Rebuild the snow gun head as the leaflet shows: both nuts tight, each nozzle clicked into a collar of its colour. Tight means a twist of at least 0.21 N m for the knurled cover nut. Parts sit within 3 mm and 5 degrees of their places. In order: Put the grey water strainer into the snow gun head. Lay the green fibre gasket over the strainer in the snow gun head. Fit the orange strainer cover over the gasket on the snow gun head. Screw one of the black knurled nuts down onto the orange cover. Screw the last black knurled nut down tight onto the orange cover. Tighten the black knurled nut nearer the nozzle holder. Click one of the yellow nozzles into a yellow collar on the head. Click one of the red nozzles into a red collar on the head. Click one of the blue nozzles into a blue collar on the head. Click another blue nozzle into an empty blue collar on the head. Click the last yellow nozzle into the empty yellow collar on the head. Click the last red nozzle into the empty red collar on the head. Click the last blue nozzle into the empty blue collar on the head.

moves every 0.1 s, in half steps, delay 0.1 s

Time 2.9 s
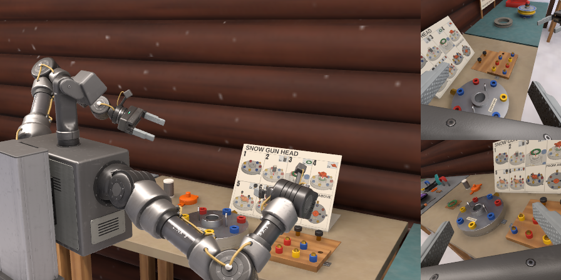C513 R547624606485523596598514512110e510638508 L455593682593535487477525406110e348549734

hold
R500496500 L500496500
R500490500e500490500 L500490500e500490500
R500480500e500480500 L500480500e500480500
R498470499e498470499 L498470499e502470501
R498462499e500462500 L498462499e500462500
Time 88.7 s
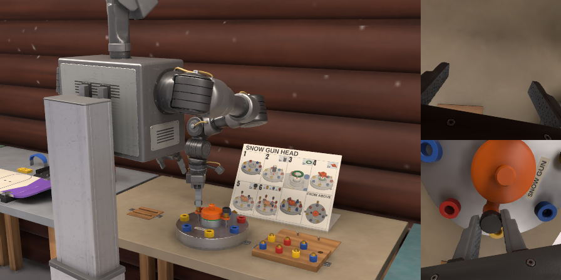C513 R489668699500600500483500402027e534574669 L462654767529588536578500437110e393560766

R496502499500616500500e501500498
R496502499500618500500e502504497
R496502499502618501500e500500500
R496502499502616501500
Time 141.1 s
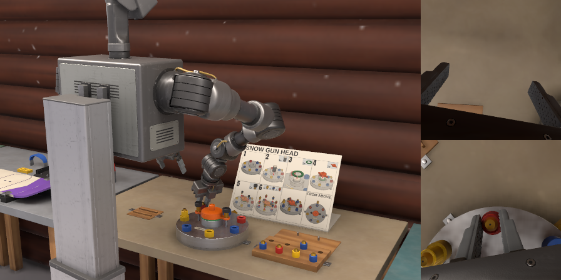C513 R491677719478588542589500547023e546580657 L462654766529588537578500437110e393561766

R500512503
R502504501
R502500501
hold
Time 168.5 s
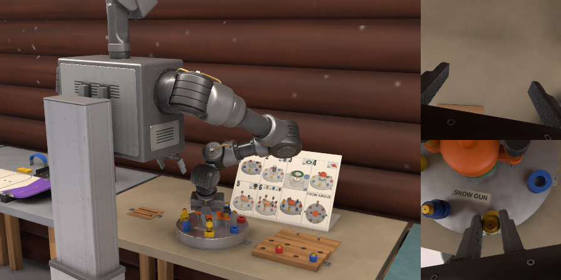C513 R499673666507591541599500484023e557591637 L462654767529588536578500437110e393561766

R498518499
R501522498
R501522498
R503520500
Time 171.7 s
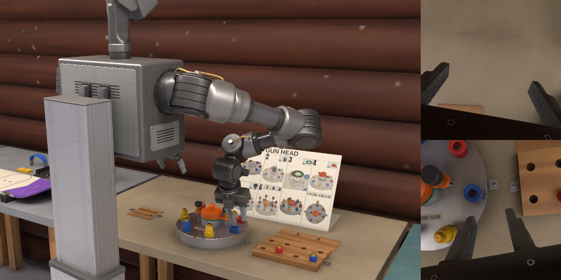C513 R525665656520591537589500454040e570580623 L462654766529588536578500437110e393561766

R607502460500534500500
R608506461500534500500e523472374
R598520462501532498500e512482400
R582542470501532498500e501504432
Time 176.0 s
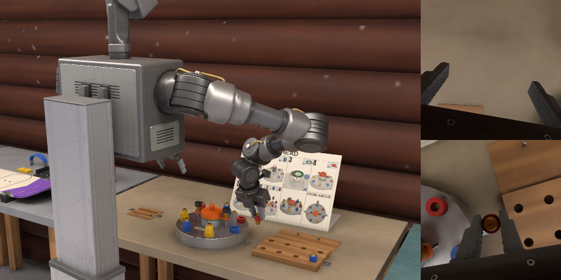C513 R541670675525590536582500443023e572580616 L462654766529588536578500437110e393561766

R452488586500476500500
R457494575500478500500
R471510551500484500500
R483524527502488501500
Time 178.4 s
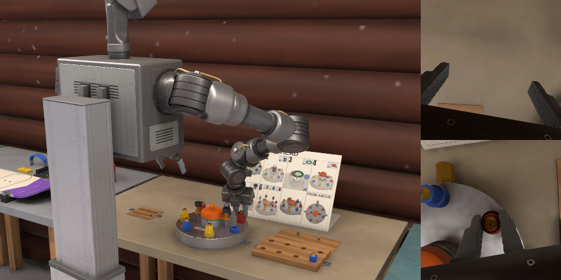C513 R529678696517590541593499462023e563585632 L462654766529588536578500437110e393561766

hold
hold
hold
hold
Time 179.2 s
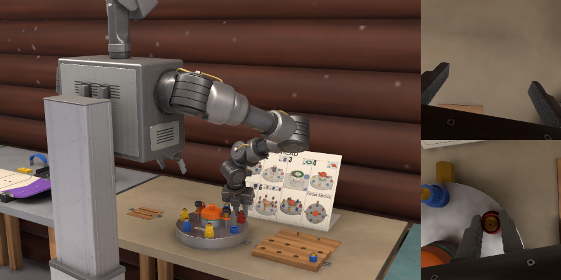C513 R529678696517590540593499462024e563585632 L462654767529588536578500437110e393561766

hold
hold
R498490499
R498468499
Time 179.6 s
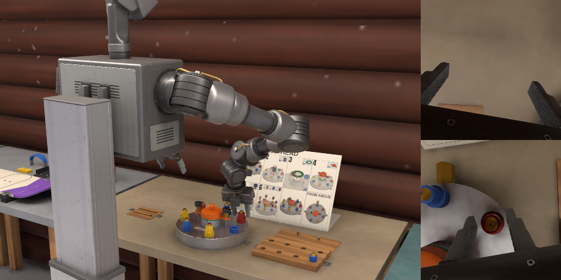C513 R529677696517590540593499462040e563585632 L462654767529588536578500437110e393561766

R511450488500504500500
R528442468500514500500e525458486
R546454442500524500500
R563472425500528500500
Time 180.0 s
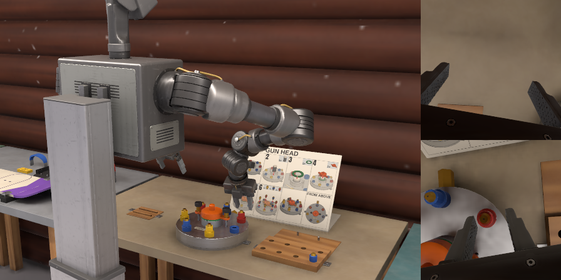C513 R532667692519590540590500457040e566580631 L462654767529588536578500437110e393561766

R570496415499528502500
R572506412499528502500
R572512412498528499500
R570512412498528499500e523492416
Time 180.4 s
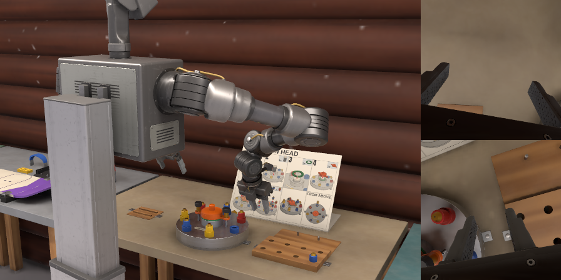C513 R547666674526590535580500439040e573576616 L462654766529588536578500437110e393561766

R570514412500528500500e519488411
R570512412500528500500
R571512410500528500500
R570512412499528502500
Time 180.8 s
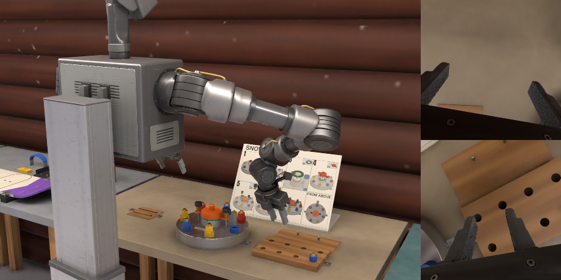C513 R561669657533590528566500425040e577575598 L462654767529588536578500437110e393561766

R570514412499528502500
R570512412500528500500
R567514415500528500500
R560520422500526500500e493486444
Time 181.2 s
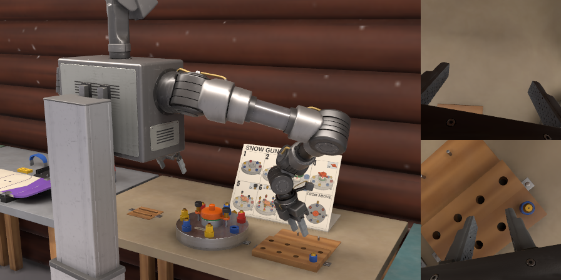C513 R575671638537591521550500413040e578572579 L462654767529588536578500437110e393561766

R546530442500522500500
R526538467500516500500
R510532485500510500500
R502516497
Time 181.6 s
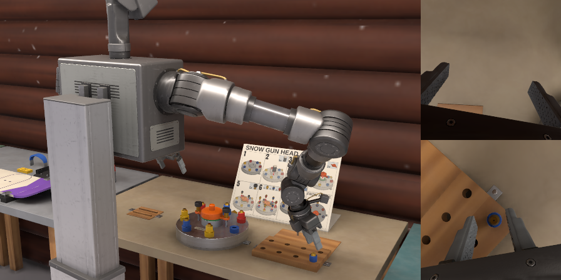C513 R583678628539591516537500407040e576571571 L462654766529588536578500437110e393561766

hold
hold
R500518500
R499536502
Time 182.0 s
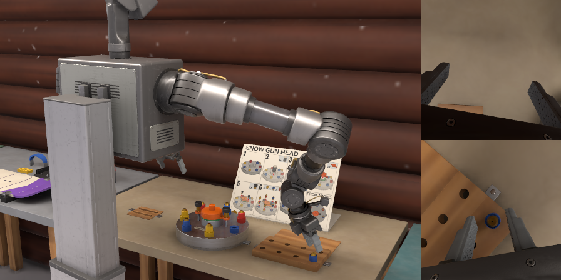C513 R584679628540591515536500407040e576573571 L462654766529588536578500437110e393561766

R497546500
R499540502
R500526500
hold
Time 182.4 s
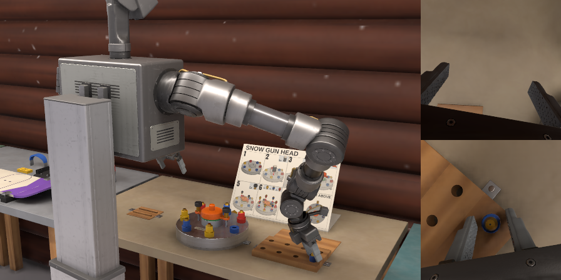C513 R584688628540591515536500407040e575577574 L462654767529588536578500437110e393561766

hold
R498498499500500500472
R500500500
hold
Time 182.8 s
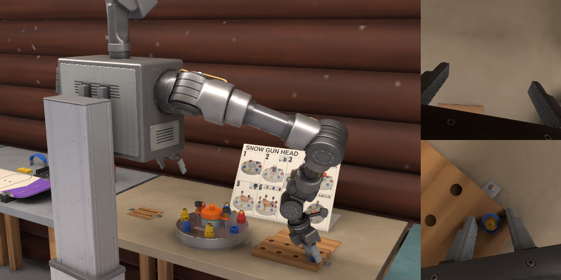C513 R583688628540591515536500407038e575578574 L462654766529588536578500437110e393561766

hold
hold
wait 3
R500478500
R496454502
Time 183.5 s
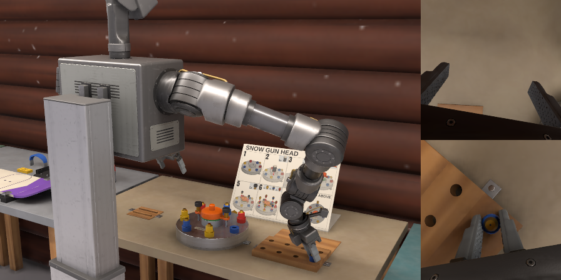C513 R583688628540591515536500407023e575578574 L462654767529588536578500437110e393561766

R482434514500490500500
R460432528498480499500
R438442547498472499500e509482521
R420458561500470500500e509496546
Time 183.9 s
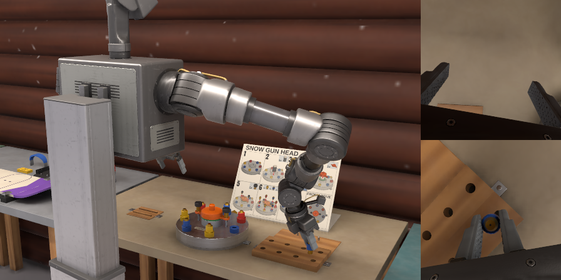C513 R580677631539591518542500409023e576573572 L462654766529588536578500437110e393561766

R411476567500468500500e507510563
R407484569500468500500
R406488571500468500500
R406488571499468502500
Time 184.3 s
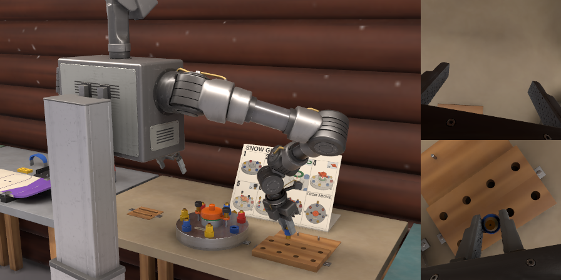C513 R562670644534590526561499421023e578574583 L462654767529588536578500437110e393561766

R405488568500468500500
R405488568500470500500e482516615
R405490568500470500500e476512620
R408490567500468500500
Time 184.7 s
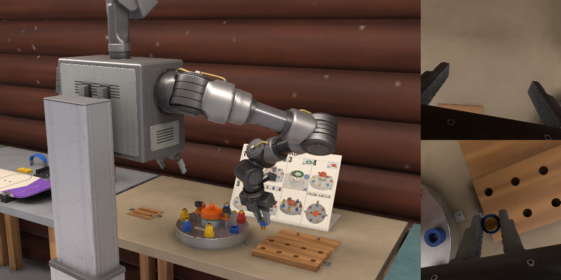C513 R543668658527590533577500437023e575579604 L462654766529588536578500437110e393561766

R411494564500470500500
R421502557499474502500
R445520537499478502500
R471532516500484500500
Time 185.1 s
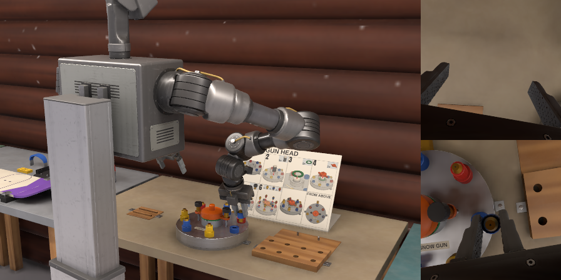C513 R525667671520591538589500454023e568582625 L462654767529588536578500437110e393561766

R492524504
R500510500502496501500
hold
hold
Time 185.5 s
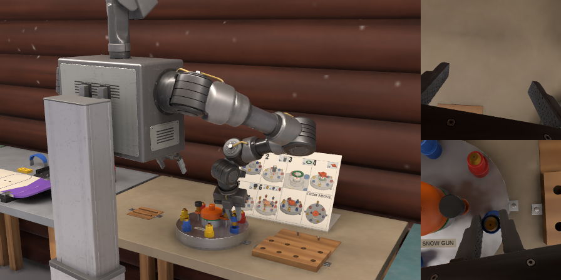C513 R521672673517591539592500461023e567586625 L462654766529588536578500437110e393561766

hold
R500502500
R501506498
R501510498
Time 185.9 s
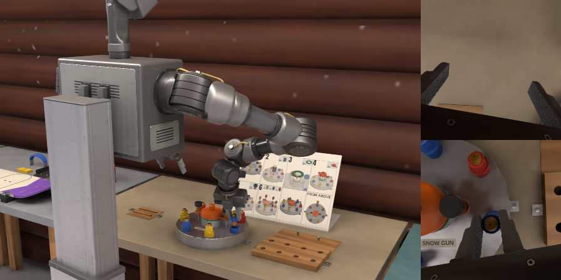C513 R521672674516591539592500462023e567586624 L462654767529588536578500437110e393561766

R498514499
R498516499
R500518500
R500520500
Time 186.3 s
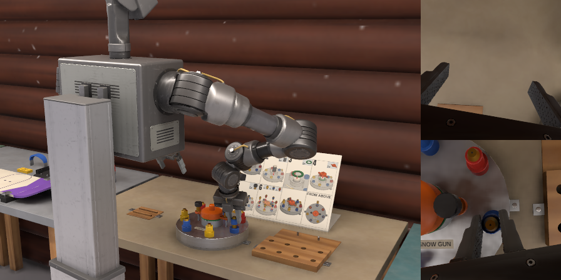C513 R521674673517591539592500462023e567588622 L462654766529588536578500437110e393561766

R502524501
R502520501
R502518501
R502514501
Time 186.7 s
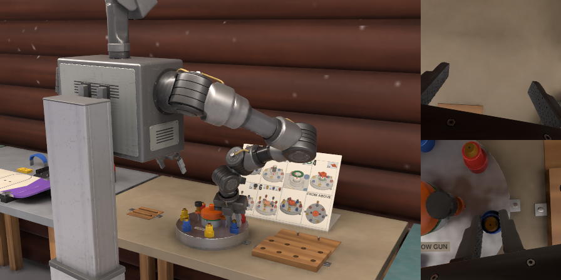C513 R521677673517590539592500462023e566590620 L462654766529588536578500437110e393561766

hold
R500506500
R500500500
R500498500
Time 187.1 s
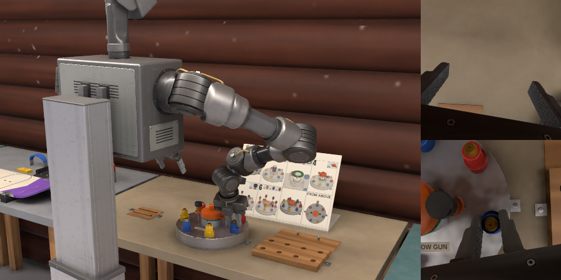C513 R521677673517590540592500462023e566590620 L462654766529588536578500437110e393561766

hold
hold
hold
hold
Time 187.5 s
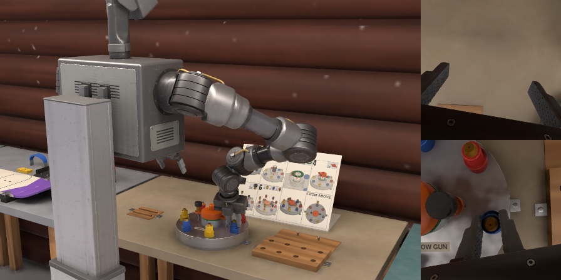C513 R521677673516591539592500462023e566590621 L462654766529588536578500437110e393561766

R500498500500500500517
hold
hold
hold
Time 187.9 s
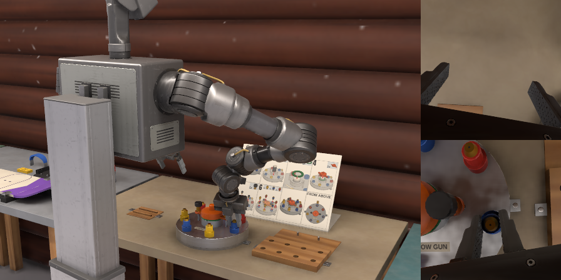C513 R521677673516591539592500462023e566590621 L462654767529588536578500437110e393561766

hold
hold
R500488500
R500466500e504476522
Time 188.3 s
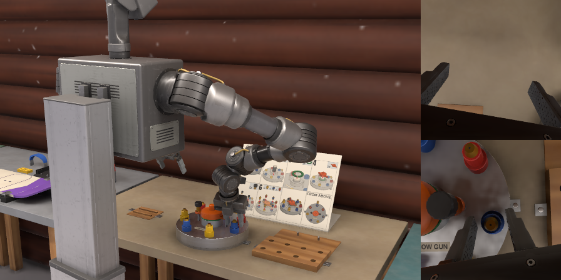C513 R521677673516591539592500462040e566589621 L462654767529588536578500437110e393561766

R499436502501496498500
R495412504503492500500
R485398511503486500509
R475394522504484498500e490400586
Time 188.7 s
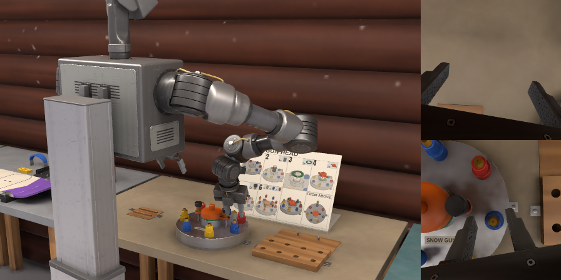C513 R521665674515590541593500464040e568582626 L462654767529588536578500437110e393561766

R461400534504484498535e468370617
R448408546504484498500e447364627
R438420549504484498538e433388609
R434428551504484498500e427396596
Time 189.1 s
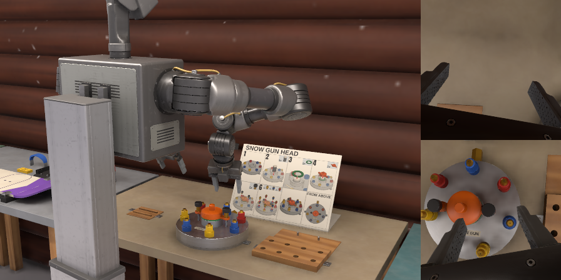C513 R514645680511588546597501475077e563559646 L462654766529588536578500437110e393561766

R444448544504488498519e433422570
R458472532503490500500e456458545
R475490519503494500500
hold
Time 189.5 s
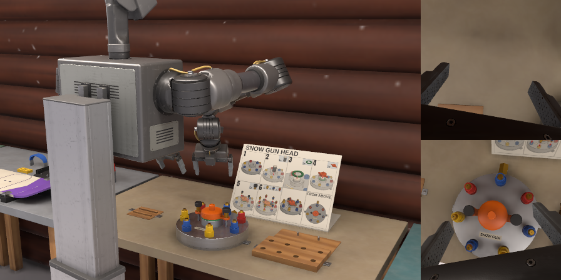C513 R502634689508587549599500484110e550543661 L462654767529588536578500437110e393561766

hold
hold
hold
hold
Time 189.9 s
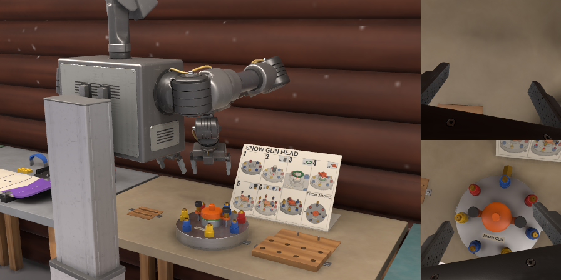C513 R501634690508586550599500485110e549543662 L462654767529588536578500437110e393561766

hold
hold
hold
R500500500
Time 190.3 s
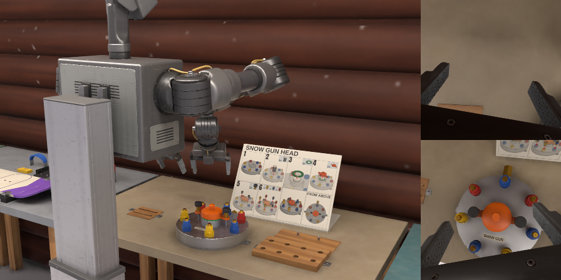C513 R501634690508586550599500485110e549543662 L462654767529588536578500437110e393561766

hold
hold
hold
hold
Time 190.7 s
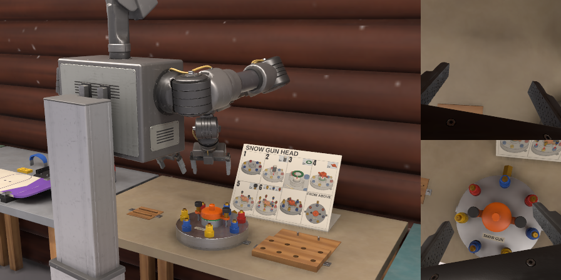C513 R501634690508586550599500485110e549543662 L462654767529588536578500437110e393561766

done
